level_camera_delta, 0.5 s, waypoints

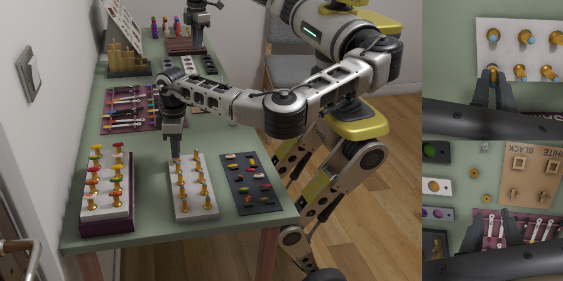R -48 454 1263, -1 100 0, 49 0 -87, 27. L -92 582 779, 0 100 0, -1 0 -100, 11. Base. Camera 636, 0 57 82, 100 -1 0

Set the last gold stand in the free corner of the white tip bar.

R500500500 L501509501500500500489 B500500500
